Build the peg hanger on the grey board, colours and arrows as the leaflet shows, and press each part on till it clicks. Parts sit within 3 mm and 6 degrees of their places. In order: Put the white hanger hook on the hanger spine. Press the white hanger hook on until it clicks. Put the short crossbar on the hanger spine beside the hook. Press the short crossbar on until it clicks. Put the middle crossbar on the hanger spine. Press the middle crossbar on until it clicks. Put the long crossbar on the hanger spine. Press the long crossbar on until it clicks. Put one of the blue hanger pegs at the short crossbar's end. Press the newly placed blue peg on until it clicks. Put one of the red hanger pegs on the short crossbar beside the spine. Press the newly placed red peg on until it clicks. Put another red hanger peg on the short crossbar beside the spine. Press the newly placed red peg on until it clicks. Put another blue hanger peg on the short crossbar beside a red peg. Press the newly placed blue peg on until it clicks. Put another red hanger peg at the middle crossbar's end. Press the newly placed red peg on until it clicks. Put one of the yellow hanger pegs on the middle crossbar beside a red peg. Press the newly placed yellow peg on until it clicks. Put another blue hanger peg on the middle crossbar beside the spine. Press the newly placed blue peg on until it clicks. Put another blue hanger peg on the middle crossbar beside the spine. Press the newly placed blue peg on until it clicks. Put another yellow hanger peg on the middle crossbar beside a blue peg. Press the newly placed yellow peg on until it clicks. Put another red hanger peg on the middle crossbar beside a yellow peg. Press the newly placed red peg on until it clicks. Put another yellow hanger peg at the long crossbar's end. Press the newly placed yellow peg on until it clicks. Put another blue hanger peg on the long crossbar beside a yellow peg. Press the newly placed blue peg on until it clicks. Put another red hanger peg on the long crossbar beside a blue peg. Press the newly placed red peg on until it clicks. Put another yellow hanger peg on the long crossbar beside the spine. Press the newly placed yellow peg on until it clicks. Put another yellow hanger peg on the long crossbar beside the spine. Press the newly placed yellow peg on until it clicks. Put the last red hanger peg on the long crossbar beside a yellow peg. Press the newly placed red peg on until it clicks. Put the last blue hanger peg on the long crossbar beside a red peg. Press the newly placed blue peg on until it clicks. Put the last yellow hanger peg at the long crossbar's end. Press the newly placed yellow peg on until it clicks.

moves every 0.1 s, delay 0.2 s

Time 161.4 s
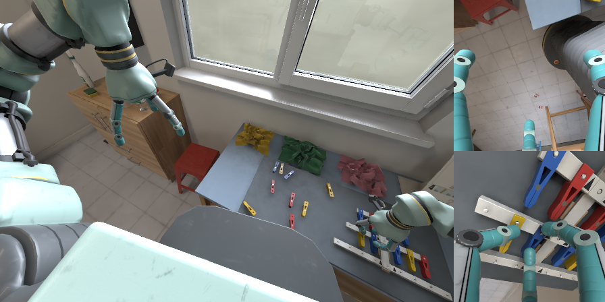C550 R637660283513599493586485452035t500478644i523513646m476514646e643571225 L450566329500600500596500472142t500582647i571459647m429459647e388535317

R471480501500497501500t500498501i502501501m498501501
R448483505502495503500e499499513
R432490507503494504500t500496502
R423496510503493505500
R422498510502493506500
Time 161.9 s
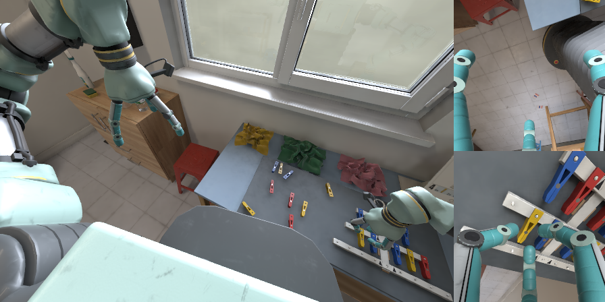C550 R624655283512599494588486455032t500475646i520511646m479512646e642569225 L450565328500600500596500472142t500582647i571459647m429459647e386535316

R423500510502493507500
R423500509502493507500
R423502509502492507500
R425504509502492507500
R435509507502494506500
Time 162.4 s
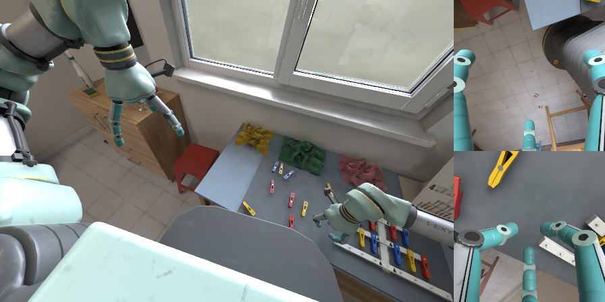C550 R590655288504600498594496465035t500474647i522512646m478513646e638577240 L450566328500600500596500472142t500582647i571459647m429459647e387535316

R448512505502495505500
R470510503
R487505501
hold
hold
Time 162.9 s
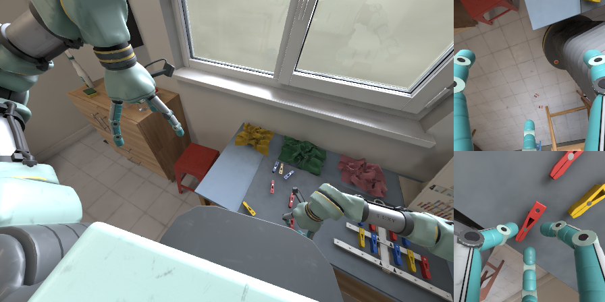C550 R566659291497600501596503473035t500474647i522512646m478513646e629588256 L450566328500600500596500472142t500582647i571459647m429459647e387535316

hold
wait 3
R501499500
hold
hold
R500499499
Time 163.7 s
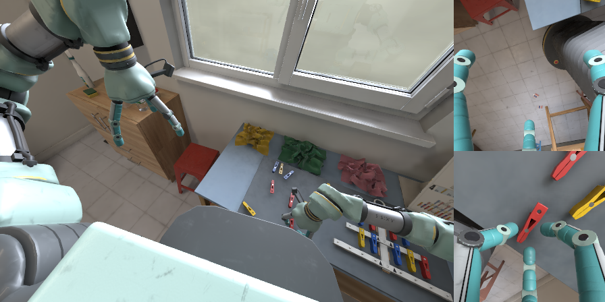C550 R566659291496600501596504473035t500474647i522512646m478513646e628589256 L450566328500600500596500472142t500582647i571459647m429459647e387535316

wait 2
R500506498t500505500i496498500m507496500
R501512498m508495500
R501514498t500505500i496498500m504498500
R500511499t500505500i496498500m504498500
Rt500505500i496498500
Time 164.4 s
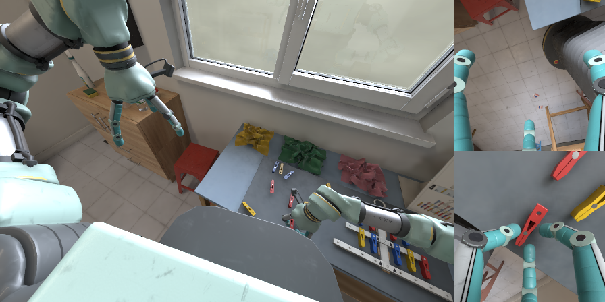C550 R566662291496600501596504473025t500479647i519511646m483510646e628589256 L450566328500600500596500472142t500582647i571459647m429459647e387535316

Rt500501500i499500500m501500500
Rt500503498i496497498m504497498
Rt500506497i493495496m508494496
R500497499t500508496i491493495m510493495
R500495499m507494495
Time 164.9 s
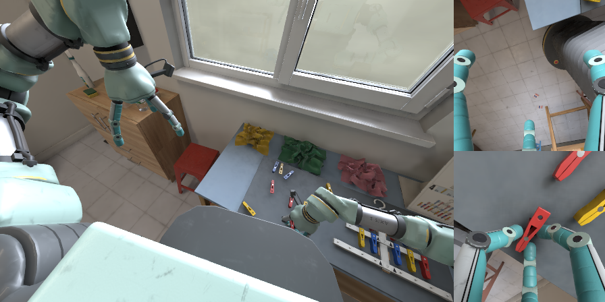C550 R566664291497600501596504473019t500482646i515510646m486509646e627591255 L450566328500600500596500472142t500582647i571459647m429459647e387535316

R501489500t500510496i496495498m504494497
R503484499i499495499m501494499
R515479497500502500500
R530478495500504500500t500509496i500494499m500493499
R549484492500506501500
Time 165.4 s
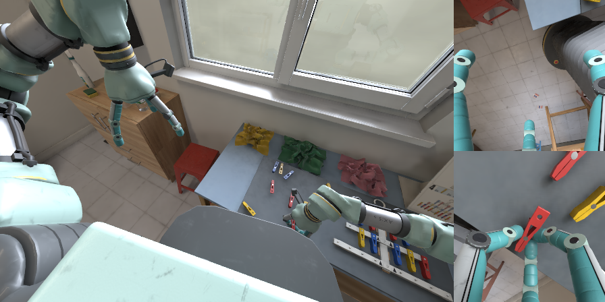C550 R567660291496600501596504473011t500482646i510508644m492507644e628589255 L450566328500600500596500472142t500582647i571459647m429459647e387535316

R563492490501508502500
R572498488501509502500
R574500488501509502500i501494499m499493498
R574502489501509502500
R572505489501509502500
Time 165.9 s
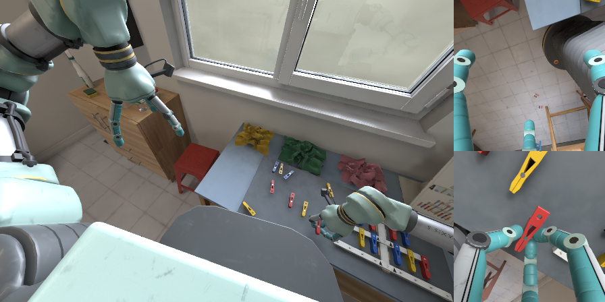C550 R591656287495600502593506463012t500482646i510507644m491507644e638579238 L450566328500600500596500472142t500582647i571459647m429459647e387535316

R563510490501508501500
R549512492501506501500t500511495i502494499m498493499
R528510495
R512504497
R502500499
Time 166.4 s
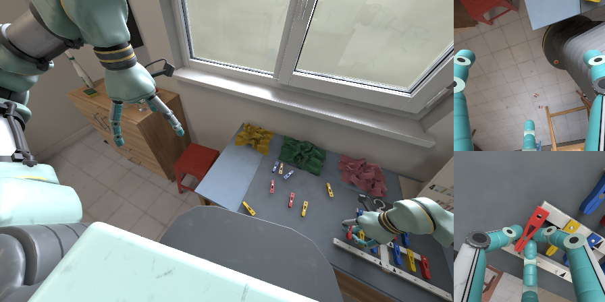C550 R619660283492600504587509452012t500482646i510507644m491507644e642571221 L450566328500600500596500472142t500582647i571459647m429459647e387535316

hold
hold
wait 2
R498498499
hold
hold
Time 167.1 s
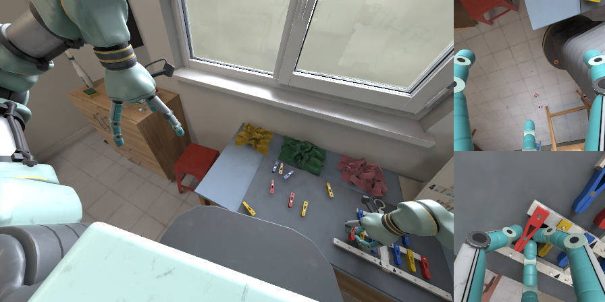C550 R620660283492600504587509452012t500482646i510507644m491507644e642570220 L450566328500600500596500472142t500582647i571459647m429459647e387535316

hold
R500503499500499499500
R500507499501498499500
R499510499501498499500
R499508499
hold
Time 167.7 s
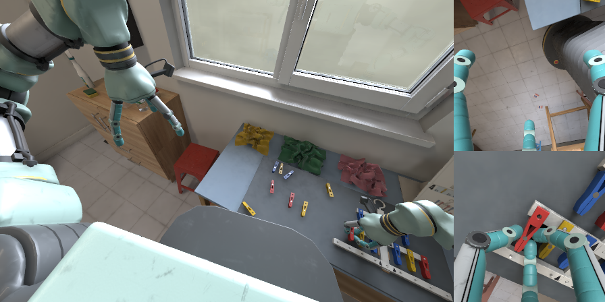C550 R620662283493600505588508453012t500482646i510507644m491507644e642571220 L450566328500600500596500472142t500582647i571459647m429459647e387535316

R500501499
hold
hold
hold
R499499499t500506498i501497500m499497500
R499499498t500501500i499500500m501500500
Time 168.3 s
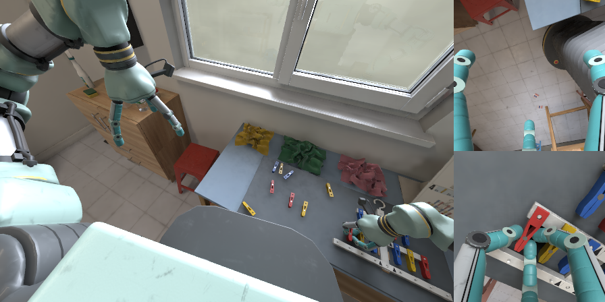C550 R620664283493600505588508453012t500482646i510507644m491507644e642572220 L450566328500600500596500472142t500582647i571459647m429459647e387535316

R498498497t500498500i501501500m499501500
R498495496t500497500i503501500m497501500
R499486497500500499500t500496499i505501500m495501500
R502477499499500497500t500493499i509504501m490505501
R511479506494500490500t500494500i510505502m489505502
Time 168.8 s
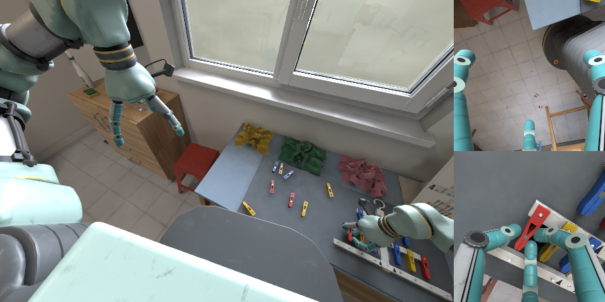C550 R620663282493600505588508453016t500479647i512509644m490508644e642572220 L450566328500600500596500472142t500582647i571459647m429459647e387535316

R519488511489500483500i509504502m490505502
R520498513489500482500
R515502509492500486500
R507508504i502501501
R502511500498500497500
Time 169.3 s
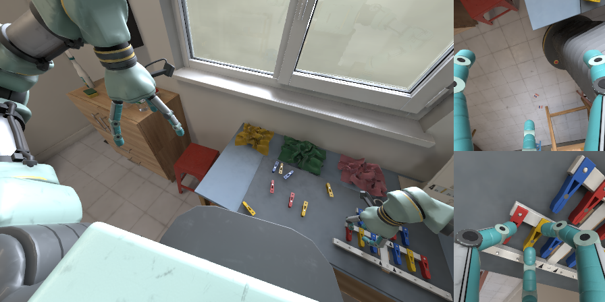C550 R626658285511599494588487454037t500472647i523513646m477513646e642572226 L450566328500600500596500472142t500582647i571459647m429459647e387535316

R500514498m499500501
R501516497
Rt500496502m499500500
Rt500494503
R505512495t500491505
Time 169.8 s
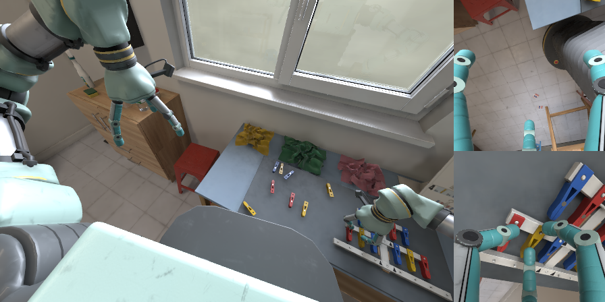C550 R628660287514599493587484454036t500478643i524514647m476514647e642574231 L450566328500600500596500472142t500582647i571459647m429459647e388535317

R505512495t500490505
Rt500488506
R505510495t500493505i499499500m502499500
R505502495t500495503i495497498m504498499
R503493496t500500501i491495496m508495497
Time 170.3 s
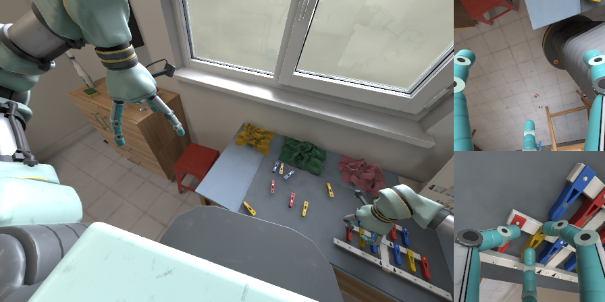C550 R628660287514599493588485454036t500478643i524514647m476514646e642574231 L450566329500600500596500472142t500582647i571459647m429459647e388535317

R492486501499501500500t500504499i488493495m511494495
R477480508501500502500i491495497m509495497
R458483516503500504500t500497502i506504503m495503503
R447490521503500505500e493507530
R440496524503500506500
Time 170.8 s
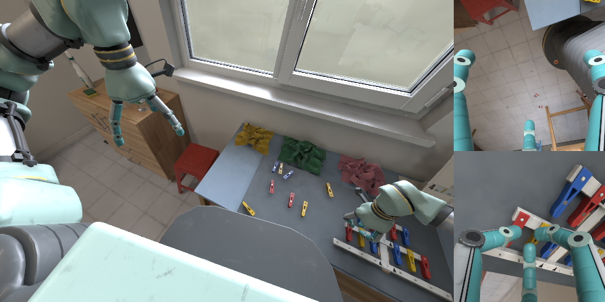C550 R622656288512599493588486454017t500480644i513507642m487508643e640573231 L450565328500600500596500472142t500582647i571459647m429459647e386535316

R440499526504500507500m496502501
R440502525504500508500
R442505524504501508500i501500500
R449509520503501507500
R460512516503500505500
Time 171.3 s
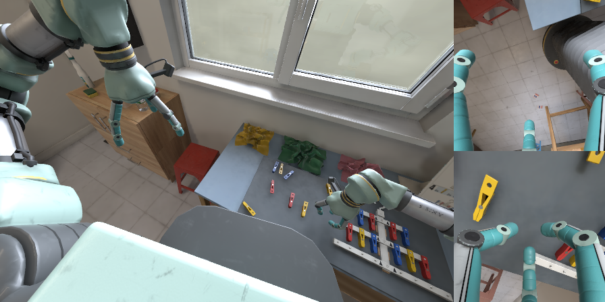C550 R597655299503600498588497453035t500474647i522513646m478513647e637578244 L450566328500600500596500472142t500582647i571459647m429459647e387535316

R476510509502500503500
hold
hold
hold
hold
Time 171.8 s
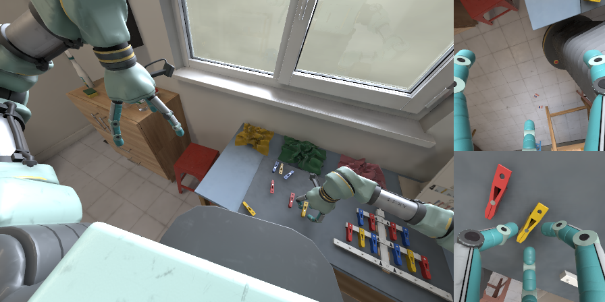C550 R583659305497600501588503453035t500474647i522513646m477513647e631585253 L450566328500600500596500472142t500582647i571459647m429459647e387535316

hold
R501499499
hold
R501500498
hold
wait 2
